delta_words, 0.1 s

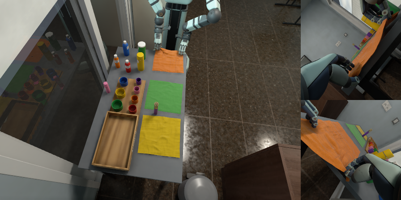R 79 955 1028, -1 100 -7, -8 -7 -99, 0, tips 14 36 103, 18 49 105, 4 47 104, -11 44 102. L 254 981 999, -19 77 -61, 23 64 74, 29, tips 13 -19 104, 18 -61 105, 3 -62 105, -10 -59 102. Base. Camera 971, 1 87 50, 100 -1 0

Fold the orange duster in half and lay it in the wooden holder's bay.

R right 0t501514494i499489496m500498499r500500500 L left 1 up 2 away 2 tipaway 0 close 8t500494499i500502500m500503500r500503500
